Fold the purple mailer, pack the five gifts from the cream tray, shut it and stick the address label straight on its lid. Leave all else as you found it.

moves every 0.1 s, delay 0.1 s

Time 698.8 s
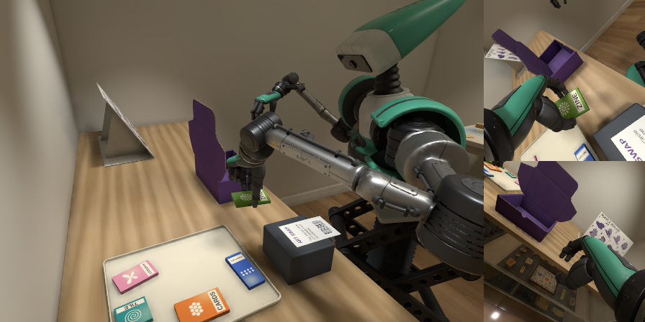C523 R521583547477596483418471450033t515523624i524571626m506571625r491540566l478539560e615596564 L511588409499600502527502404053t515491624i524422625m507422625r490458556l478458551e570553325

L510497551501492500500
L501498552501493500500e456498520
L494500552501494500500e451495528
L485501551500496500500e450495533
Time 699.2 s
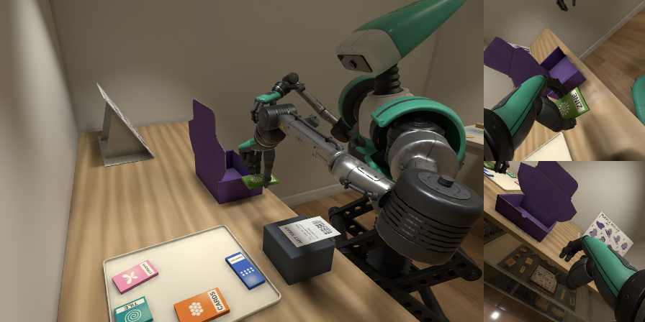C523 R521583547477596483418471450033t515523624i524571626m506571625r491540566l478539560e615596564 L514588431499600502538502407053t515491624i524422625m507422625r490458556l478458551e552552333

L479502549500497500500e453497537
L475503548e458498540
L473503547501498501500
L472503547501498501500
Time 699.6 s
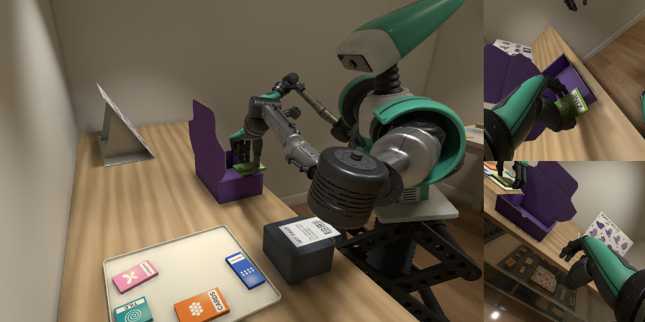C523 R521583547477596483418471450033t515523624i524571626m506571625r491540566l478539560e615596564 L504588452500600501541501409053t515491624i524422625m507422625r490458556l478458551e533551351

L472504545
L475508540500498501500
L478513533
L483521522e491505522
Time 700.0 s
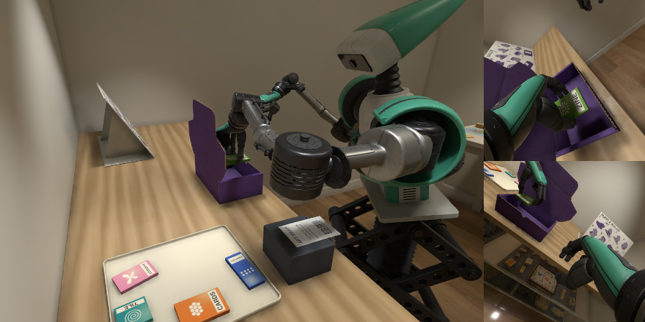C523 R521583547477596483418471450033t515523624i524571626m506571625r491540566l478539560e615596564 L494591471499600501544502410053t515491624i524422625m507422625r490458556l478458551e523552368

L488528512
L492532503
L496533499
L497529497
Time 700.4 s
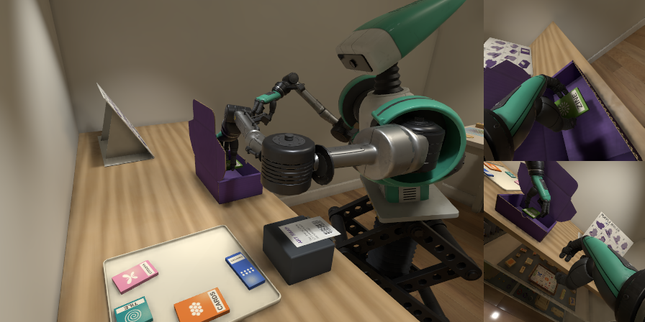C523 R521583547477596483418471450033t515523624i524571626m506571625r491540566l478539560e615596564 L489605476499600502544502410053t515491624i524422625m507422625r490458556l478458551e522557372

L498524498
L499518499
L501514500
L501508500
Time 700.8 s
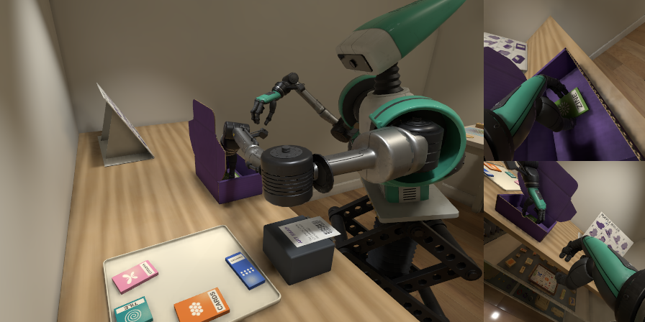C523 R521583547477596483418471450033t515523624i524571626m506571625r491540566l478539560e615596564 L488613476499600502544502410053t515491624i524422625m507422625r490458556l478458551e523561372

hold
hold
hold
L500501500
L500502500
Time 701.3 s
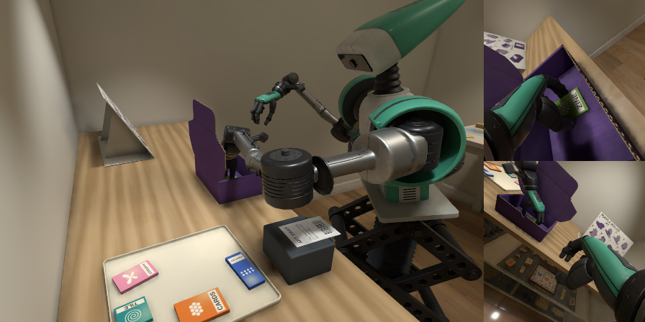C523 R521583547477596483418471450033t515523624i524571626m506571625r491540566l478539560e615596564 L488614476499600502544502410053t515491624i524422625m507422625r490458556l478458551e523562372

hold
hold
Lt501493500i500503500m500504499
Lt501500500i500501500m500501500
L500500499t500501500i500499500m500499500
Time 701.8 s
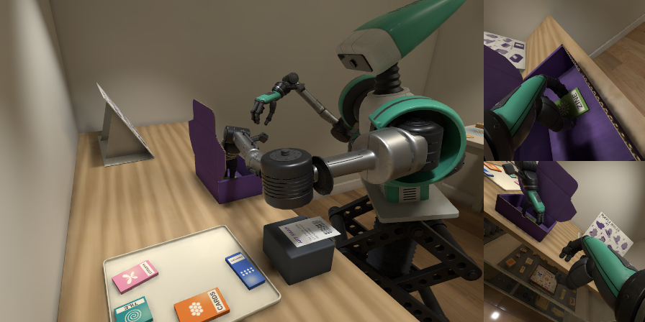C523 R521583547477596483418471450033t515523624i524571626m506571625r491540566l478539560e615596564 L488614476499600502544502410054t515491624i524422626m507422625r490458556l478458551e523562372

Lt500502500i500498500m500498500
Lt500502500i500498500m500498500
L500500500t500503500i500497500m500497500
Lt500508500i500491500m500490500r500500503l501502502
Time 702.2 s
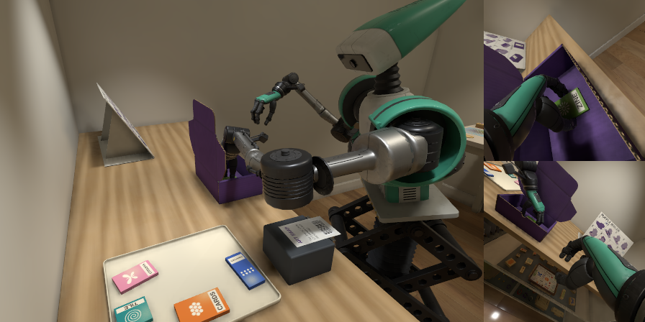C523 R521583547477596483418471450033t515523624i524571626m506571625r491540566l478539560e615596564 L488614476499600502544502410060t515493624i524418626m507419626r490458556l478458551e523562372

Lt500508500m500491500r500501504l500501503
Lt500507500r500502508l501502506
Ll500501504
L500499500
